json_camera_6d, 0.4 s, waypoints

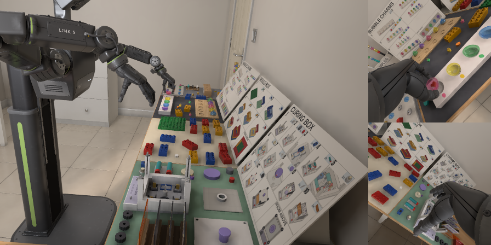R -152 -69 885, -8 93 36, 100 8 1, 81, tips 13 -10 103, 18 89 104, 3 90 105, -11 90 102, -24 88 86. L -95 -191 1739, -7 93 36, -98 -13 14, 19, tips 13 -18 105, 13 -60 106, 5 -38 53, -8 -35 47, -18 -35 43. Base. Camera 515, 8 -93 -36
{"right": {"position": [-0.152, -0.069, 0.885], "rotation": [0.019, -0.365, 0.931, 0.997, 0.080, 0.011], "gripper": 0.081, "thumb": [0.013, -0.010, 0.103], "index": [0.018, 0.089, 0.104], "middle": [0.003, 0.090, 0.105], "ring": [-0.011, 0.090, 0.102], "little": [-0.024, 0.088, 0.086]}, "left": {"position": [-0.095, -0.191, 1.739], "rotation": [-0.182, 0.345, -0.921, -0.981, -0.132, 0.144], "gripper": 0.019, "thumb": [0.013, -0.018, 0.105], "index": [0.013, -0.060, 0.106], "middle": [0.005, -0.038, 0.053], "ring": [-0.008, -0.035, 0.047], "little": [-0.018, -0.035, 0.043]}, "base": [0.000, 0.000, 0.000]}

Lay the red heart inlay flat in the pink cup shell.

{"right": {"position": [-0.152, -0.069, 0.885], "rotation": [0.019, -0.365, 0.931, 0.997, 0.079, 0.011], "gripper": 0.081, "thumb": [0.013, -0.010, 0.103], "index": [0.018, 0.089, 0.104], "middle": [0.003, 0.090, 0.105], "ring": [-0.011, 0.090, 0.102], "little": [-0.024, 0.088, 0.086]}, "left": {"position": [-0.096, -0.183, 1.742], "rotation": [-0.234, 0.336, -0.912, -0.969, -0.152, 0.193], "gripper": 0.004, "thumb": [0.013, -0.027, 0.103], "index": [0.014, -0.050, 0.103], "middle": [0.005, -0.038, 0.053], "ring": [-0.008, -0.035, 0.047], "little": [-0.018, -0.034, 0.044]}, "base": [0.000, 0.000, 0.000]}
